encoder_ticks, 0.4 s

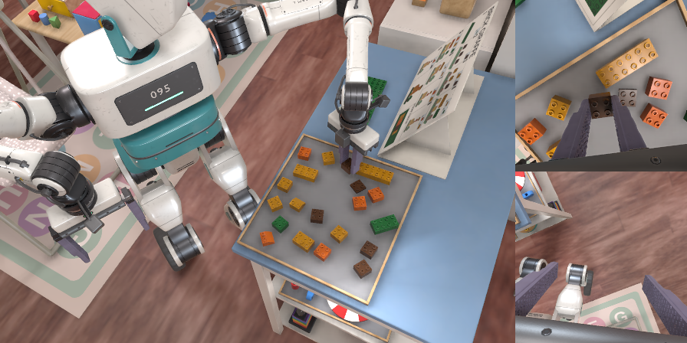R joints -25 135 41 117 129 -79 48, 369 -241 990, 0 0 -100, 0 -100 0, 128. L joints 112 72 -119 112 -87 80 -44, 405 363 821, 1 -1 -100, 99 14 1, 30. Torso joints 270. Camera 932 -100 1829, -53 20 -82, 50 86 -11
1764,3582,2514,3374,3517,1151,2596,128,3326,2872,697,3326,1060,2957,1547,30,270

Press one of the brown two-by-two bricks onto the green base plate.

1764,3583,2514,3374,3516,1152,2596,128,3349,3128,719,3387,990,3056,1638,0,270
